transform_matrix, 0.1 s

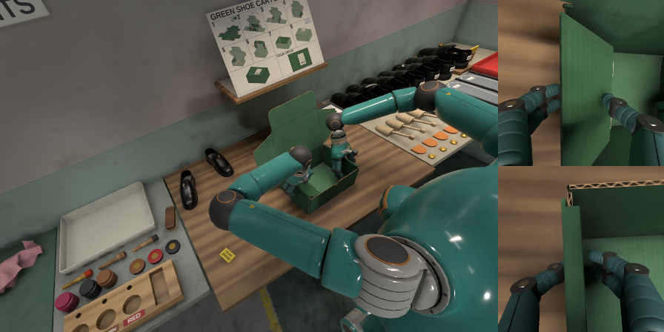R 447 -142 28, -40 -1 -92, -6 100 2, 20, tips 0 -20 145, 12 18 146, -12 18 146. L 479 81 76, 27 -17 -95, 3 -98 18, 55, tips 0 37 146, 12 -35 147, -12 -36 147. Base. Camera -28 460 824, 67 -26 -70, -48 -87 -14
right matrix: -0.915 -0.063 -0.398 0.447 -0.065 0.998 -0.008 -0.142 0.398 0.019 -0.917 0.028; gripper: 0.020; thumb: 0.000 -0.020 0.145; index: 0.012 0.018 0.146; middle: -0.012 0.018 0.146
left matrix: 0.963 0.028 0.267 0.479 0.075 -0.983 -0.167 0.081 0.258 0.181 -0.949 0.076; gripper: 0.055; thumb: 0.000 0.037 0.146; index: 0.012 -0.035 0.147; middle: -0.012 -0.036 0.147
base: 0.000 0.000 0.000

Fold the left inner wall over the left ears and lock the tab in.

right matrix: -0.886 -0.063 -0.459 0.442 -0.062 0.998 -0.018 -0.145 0.459 0.012 -0.888 0.012; thumb: 0.000 -0.019 0.145
left matrix: 0.926 0.049 0.375 0.493 0.073 -0.996 -0.050 0.082 0.371 0.074 -0.926 0.062; middle: -0.012 -0.035 0.147
